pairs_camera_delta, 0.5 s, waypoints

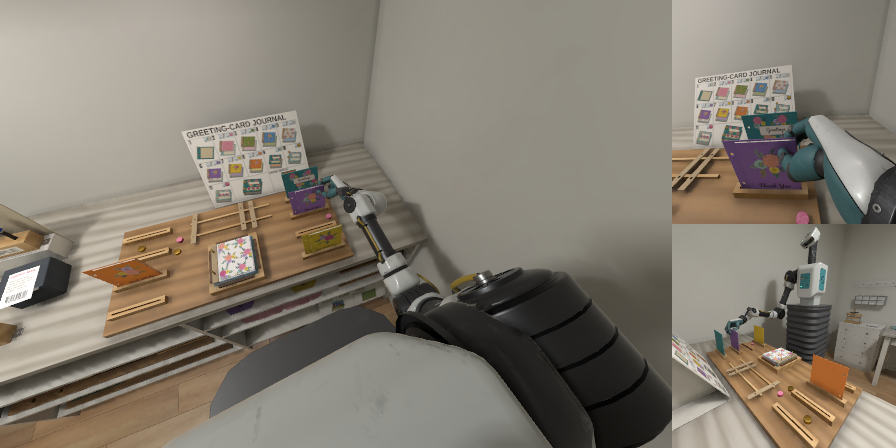R -61 -108 805, -76 27 59, -8 -94 32, 0, tips 19 55 117, 24 68 126, 7 67 126, -10 40 66, -22 39 60. Base. Head -25 55. Camera 733, 0 -57 -82

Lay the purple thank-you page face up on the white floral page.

position x=+3 y=-16 z=-24 rotation rx=+0.1 ry=+0.0 rz=+0.0 thumb thumb_x=+1 thumb_y=+11 thumb_z=-6 index index_x=-1 index_y=-5 index_z=-1 middle middle_x=+0 middle_y=-3 middle_z=-1 ring ring_x=+0 ring_y=+0 ring_z=-1 little little_x=+0 little_y=+0 little_z=+0 | base forward=+0 left=+0 turn_left=+0.0
